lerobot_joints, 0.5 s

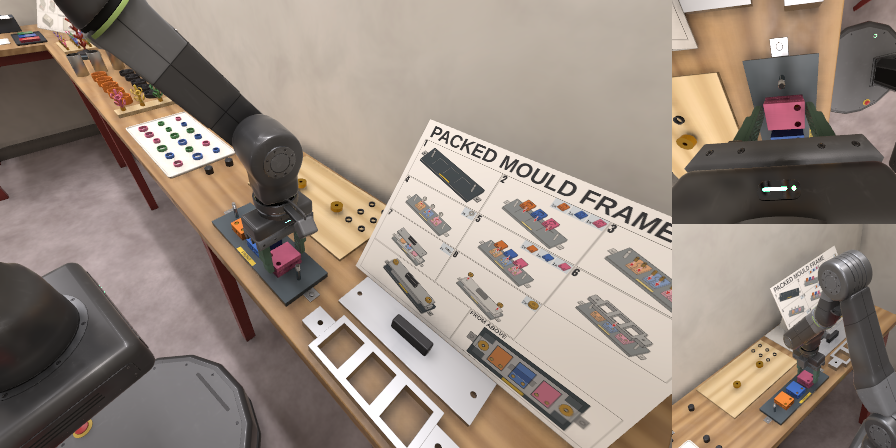R joints 17 38 106 0 36 81, 423 -178 41, 0 0 -100, -99 15 0, 61. Torso joints 436. Camera 193 -479 482, 57 44 -69, 63 -78 2
{"j1.pos": 16.9, "j2.pos": 38.2, "j3.pos": 105.7, "j4.pos": 0.2, "j5.pos": 36.0, "j6.pos": 81.3, "grip.pos": 55, "t1.pos": 436.4}

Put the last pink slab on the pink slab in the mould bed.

{"j1.pos": 16.1, "j2.pos": 35.4, "j3.pos": 106.8, "j4.pos": 0.0, "j5.pos": 37.6, "j6.pos": 82.3, "grip.pos": 55, "t1.pos": 436.5}
